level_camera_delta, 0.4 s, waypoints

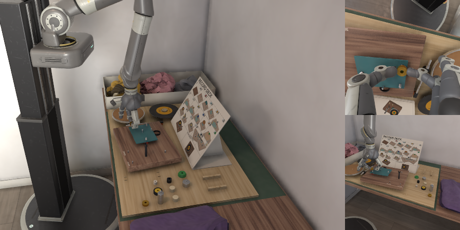R -173 863 1390, 0 100 0, -39 0 92, 21, tips 0 -24 158, 30 99 175, 0 20 160, -30 100 175. Base. Camera 959, 2 50 87, 100 -3 0

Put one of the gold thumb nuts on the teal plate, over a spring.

R500506500498500499485t500503498i500500500m500495498r500500500
